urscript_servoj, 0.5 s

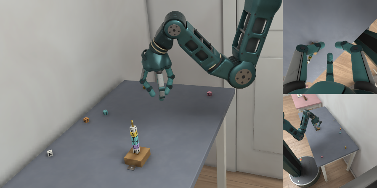R joints -48 10 131 -18 -104 -162, 340 235 171, 0 0 -100, -95 -33 0, 34, tips 0 -25 152, 22 13 152, -22 13 152. Torso joints 717. Camera -310 957 644, 64 -63 -43, -73 -67 -12
servoj([-0.8296, 0.1748, 2.2828, -0.3173, -1.8092, -2.8230])
rq_move(197)
set_thumb([0.000, -0.025, 0.152])
set_index([0.022, 0.013, 0.152])
set_middle([-0.022, 0.013, 0.152])
set_torso([0.717])

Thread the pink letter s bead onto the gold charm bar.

servoj([-0.4856, -0.0481, 2.4144, -0.3001, -1.7169, -2.8173])
set_middle([-0.022, 0.012, 0.152])
